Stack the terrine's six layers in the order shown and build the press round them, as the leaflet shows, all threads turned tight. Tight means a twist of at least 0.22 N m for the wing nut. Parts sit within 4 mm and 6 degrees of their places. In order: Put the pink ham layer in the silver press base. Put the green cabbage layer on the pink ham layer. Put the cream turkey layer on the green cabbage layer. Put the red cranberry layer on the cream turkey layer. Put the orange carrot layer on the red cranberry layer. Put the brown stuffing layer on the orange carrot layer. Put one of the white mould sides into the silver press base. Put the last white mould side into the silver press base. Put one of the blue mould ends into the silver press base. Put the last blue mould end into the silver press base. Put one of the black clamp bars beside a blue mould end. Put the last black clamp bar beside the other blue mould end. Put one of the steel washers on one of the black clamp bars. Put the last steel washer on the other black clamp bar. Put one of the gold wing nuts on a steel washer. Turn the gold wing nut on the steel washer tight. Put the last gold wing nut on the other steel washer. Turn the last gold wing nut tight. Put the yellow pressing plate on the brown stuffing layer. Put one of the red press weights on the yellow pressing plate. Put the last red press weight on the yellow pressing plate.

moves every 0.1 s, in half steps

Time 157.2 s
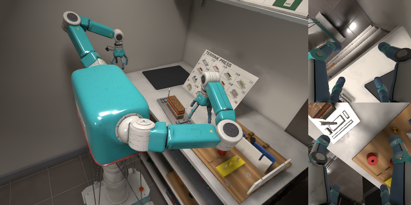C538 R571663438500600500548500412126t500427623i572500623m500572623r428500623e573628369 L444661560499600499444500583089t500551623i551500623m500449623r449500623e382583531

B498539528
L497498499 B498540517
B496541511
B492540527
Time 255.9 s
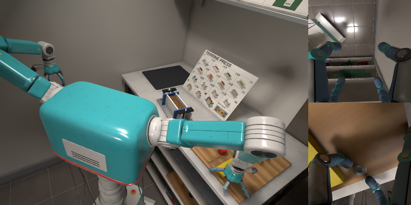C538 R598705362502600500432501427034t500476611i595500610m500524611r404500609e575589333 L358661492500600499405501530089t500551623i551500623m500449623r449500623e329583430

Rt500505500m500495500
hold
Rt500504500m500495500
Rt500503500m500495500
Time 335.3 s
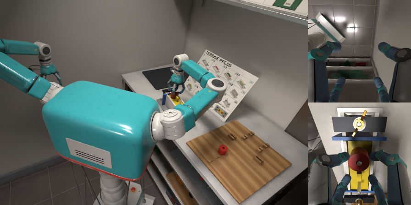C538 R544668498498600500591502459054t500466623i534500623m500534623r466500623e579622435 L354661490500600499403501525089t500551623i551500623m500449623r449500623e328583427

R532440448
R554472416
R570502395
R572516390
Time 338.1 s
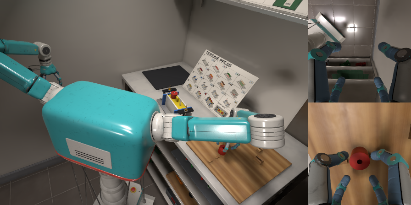C538 R604689406500600500592500461057t500465623i535500623m500536623r465500623e588598347 L354661489500600499403501525089t500551623i551500623m500449623r449500623e328583427

R500498500
hold
R500500500
R500510500
R500520500
R498522501502500499500
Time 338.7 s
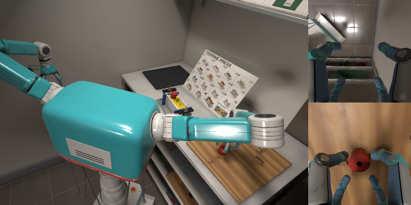C538 R604691406500600500592500461057t500465623i535500623m500536623r465500623e588599348 L354661489500600499403501525089t500551623i551500623m500449623r449500623e328583427

R499522498
R499520498
R500518500t500505500i496500500m500496500r504500500
R500510500i495500500m500495500r505500500
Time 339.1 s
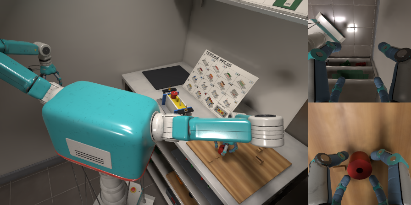C538 R604696406500600500592500461057t500465623i535500623m500536623r465500623e590600350 L354661489500600499403501525089t500551623i551500623m500449623r449500623e328583427

Rt500505500i495500500m500495500r505500500
Rt500505500i495500500m500495500r505500500
Rt500505500i495500500m500495500r505500500
Rt500505500i495500500m500495500r505500500
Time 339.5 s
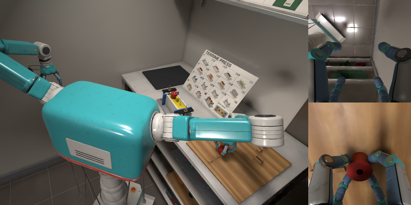C538 R604697406500600500592500461043t500472623i529500623m500529623r471500623e590600350 L354661489500600499403501525089t500551623i551500623m500449623r449500623e328583427

Rt500505500i495500500m500495500r505500500
Rt500500499i498500500m500499500r505500500
Rt500504498i495500498m500495498r505500498
Rt500509496i488500495m500487495r512500495
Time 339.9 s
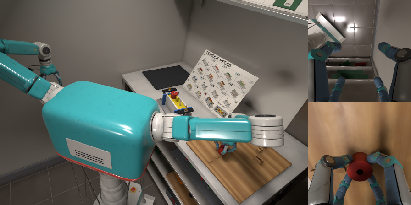C538 R604697406500600500592500461040t500474623i527500624m500527624r474500624e590600350 L354661489500600499403501525089t500551623i551500623m500449623r449500623e328583427

Rt500514495i482500492m500481492r517500492
Rt500510497i486500495m500485495r514500495
R500494500m500486495r513500495
R500480500
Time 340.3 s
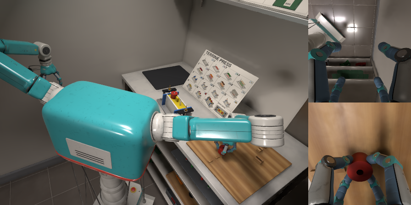C538 R604697406500600500592500461037t500475623i526500623m500526623r475500623e590600350 L354661489500600499403501525089t500551623i551500623m500449623r449500623e328583427

R499462503t500510496
R489448514t500511496i484500494m500484494r515500494
R477440530t500513495i482500493m500482493r517500493
R458440555t500514494i480500491m500480491r519500491
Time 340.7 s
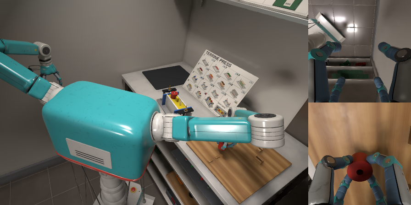C538 R601688410500600501592500461037t500475623i525500623m500526623r475500623e588598348 L354661489500600499403501525089t500551623i551500623m500449623r449500623e328583427

R441444577
R432448591
R430450596500502500500r519500492
R430450596
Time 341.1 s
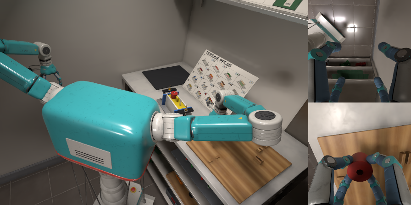C538 R588677428500600500592500461036t500476623i525500623m500525623r475500623e595605359 L354661489500600499403501525089t500551623i551500623m500449623r449500623e328583427

R430450596e533542600
R430450596500500500500e522534614
R427450595
R427452595
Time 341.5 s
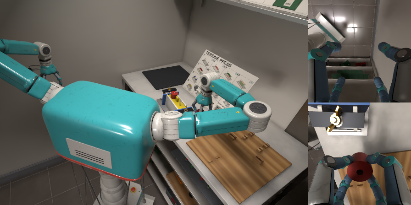C538 R572668449500600500592500460036t500476623i525500623m500525623r475500623e600613383 L354661490500600499403501525089t500551623i551500623m500449623r449500623e328583427

R429452594
R429452594500502500500
R432458591
R441482577
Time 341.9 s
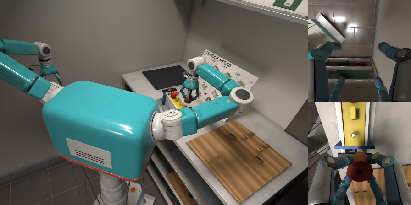C538 R557659470500600499591499459036t500476623i525500623m500525623r475500623e594616410 L354661490500600499403501525089t500551623i551500623m500449623r449500623e328583427

R455508557
R477524530
R493528508
R499518498
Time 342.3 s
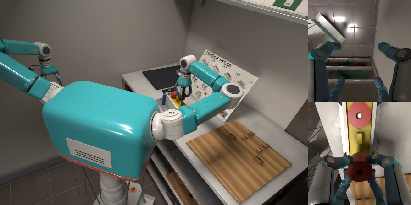C538 R551663478500600499591499459036t500476623i525500623m500525623r475500623e590619419 L354661490500600499403501525089t500551623i551500623m500449623r449500623e328583427

hold
hold
hold
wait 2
R500494496
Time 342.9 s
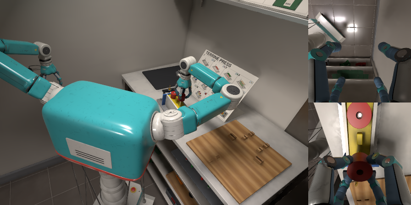C538 R551664478500600500591500460036t500476623i525500623m500525623r475500623e591619419 L354661490500600499403501525089t500551623i551500623m500449623r449500623e328583427

hold
hold
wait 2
R499500498501500502500
R499504498502500504500
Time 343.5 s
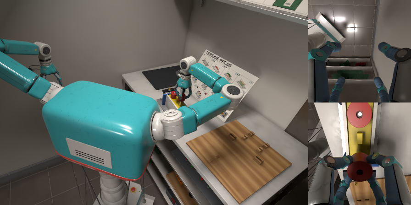C538 R551665478500600500591500459036t500476623i525500623m500525623r475500623e591620418 L354661490500600499403501525089t500551623i551500623m500449623r449500623e328583427

R500506500
R498506501e500498500
R497506499
R499504498
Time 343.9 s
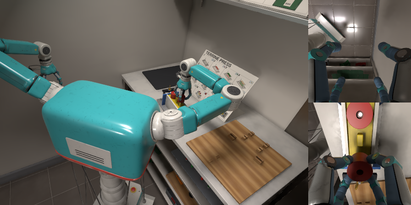C538 R551667478499600500591501459036t500476623i525500623m500525623r475500623e591620418 L354661490500600499403501525089t500551623i551500623m500449623r449500623e328583427

R501506497
R499506498
R499506498
R499506498
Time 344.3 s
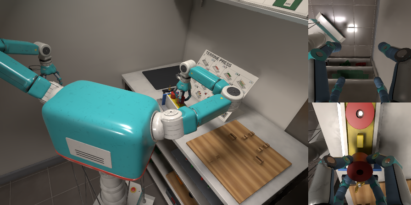C538 R551669478499600501591501460036t500476623i525500623m500525623r475500623e591621418 L354661490500600499403501525089t500551623i551500623m500449623r449500623e328583427

R499506498
R499506498
R499506498
R499506498
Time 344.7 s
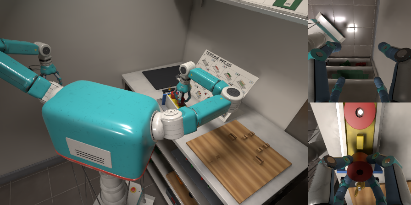C538 R551672478499600500591501460036t500476623i525500623m500525623r475500623e591622418 L354661490500600499403501525089t500551623i551500623m500449623r449500623e328583427

R500506500
R500506500
R499506498
R499504498
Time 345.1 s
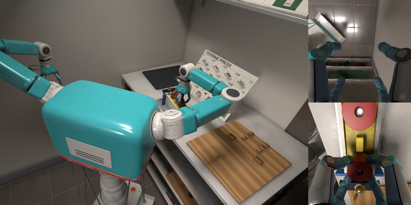C538 R551674478499600500591501459036t500476623i525500623m500525623r475500623e592624418 L354661490500600499403501525089t500551623i551500623m500449623r449500623e328583427

R499504498
R499504498
R499502498
hold
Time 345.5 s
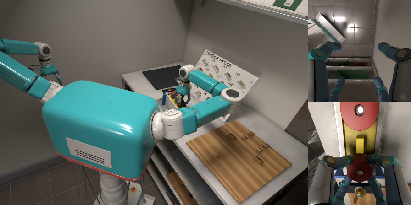C538 R551676478499600501591501460036t500476623i525500623m500525623r475500623e592624418 L354661490500600499403501525089t500551623i551500623m500449623r449500623e328583427

hold
R499500498t500507498i490500497m501490497r510500497
Rt500499500i499500500m500499500r501500500
Rt500498500i501500500m500501500r499500500
Rt500497500i502500500m500503500r497500500
Rt500497500i503500500m500504500r497500500
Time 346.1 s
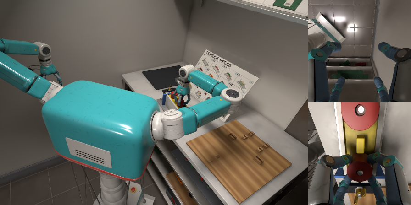C538 R551676478499600501591501460041t500473623i527500623m500527623r473500623e592624418 L354661490500600499403501525089t500551623i551500623m500449623r449500623e328583427

Rt500494500i507500500m500506500r494500500
Ri506500500
Ri504500500
Rr498500500
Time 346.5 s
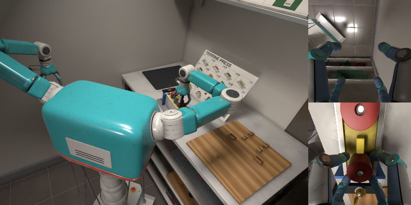C538 R551676478499600501591501460052t500467623i533500623m500533623r468500623e592625418 L354661490500600499403501525089t500551623i551500623m500449623r449500623e328583427

hold
R500486500
R500470500
R512452505t500492500i508500500m500508500r492500500
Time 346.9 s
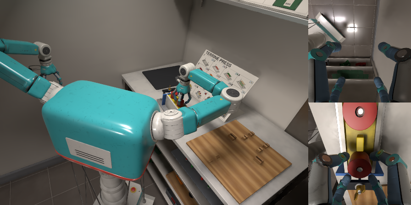C538 R551674478499600501591501460053t500467623i533500623m500533623r467500623e591623418 L354661490500600499403501525089t500551623i551500623m500449623r449500623e328583427

R530442514t500489500i511500500m500511500r489500500
R549434527
R568430537
R573432542
